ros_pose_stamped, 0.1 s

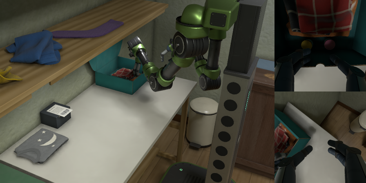R 411 -385 128, 40 -7 -91, -69 -68 -25, 40, tips 0 -29 145, 12 28 147, -12 28 147. L 514 -204 82, 0 0 -100, -13 -99 0, 49, tips 0 34 145, 12 -33 146, -12 -32 147. Base. Camera -304 1533 1040, 38 -78 -49, -89 -45 3
right_pose: {position: {x: 0.4111, y: -0.3854, z: 0.1275}, orientation: {x: -0.895, y: 0.395, z: -0.200, w: 0.052}}
right_gripper: {position: 0.0396}
right_thumb: {thumb_x: 0.0000, thumb_y: -0.0289, thumb_z: 0.1453}
right_index: {index_x: 0.0115, index_y: 0.0280, index_z: 0.1467}
right_middle: {middle_x: -0.0115, middle_y: 0.0277, middle_z: 0.1469}
left_pose: {position: {x: 0.5142, y: -0.2040, z: 0.0822}, orientation: {x: 0.998, y: -0.064, z: 0.000, w: 0.001}}
left_gripper: {position: 0.0495}
left_thumb: {thumb_x: 0.0000, thumb_y: 0.0339, thumb_z: 0.1450}
left_index: {index_x: 0.0115, index_y: -0.0329, index_z: 0.1464}
left_middle: {middle_x: -0.0115, middle_y: -0.0325, middle_z: 0.1466}
base: {forward: 0.0000, left: 0.0000, turn_left: 0.000}

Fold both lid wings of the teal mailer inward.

right_gripper: {position: 0.0398}
right_thumb: {thumb_x: 0.0000, thumb_y: -0.0282, thumb_z: 0.1453}
right_index: {index_x: 0.0115, index_y: 0.0282, index_z: 0.1467}
right_middle: {middle_x: -0.0115, middle_y: 0.0269, middle_z: 0.1468}
left_pose: {position: {x: 0.5031, y: -0.2038, z: 0.0823}, orientation: {x: 0.998, y: -0.065, z: -0.001, w: 0.000}}
left_gripper: {position: 0.0496}
left_thumb: {thumb_x: 0.0000, thumb_y: 0.0339, thumb_z: 0.1460}
left_index: {index_x: 0.0115, index_y: -0.0332, index_z: 0.1465}
left_middle: {middle_x: -0.0115, middle_y: -0.0327, middle_z: 0.1466}
base: {forward: -0.0001, left: -0.0001, turn_left: 0.000}
